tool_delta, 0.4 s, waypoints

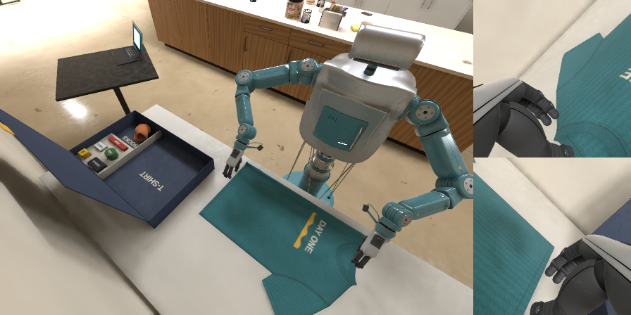R -8 889 611, -8 99 -11, -61 -13 -78, 40, tips 15 19 125, 21 75 125, 4 74 125. L 483 890 225, -8 99 -10, 61 13 78, 41, tips 15 -19 125, 21 -75 125, 4 -75 125. Base. Camera 980, 1 78 62, 100 -1 0

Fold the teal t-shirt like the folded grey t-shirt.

R501605560511500500499t500500500i500500500m500500500 L507391559490500500499t500500500i500499499m500500500
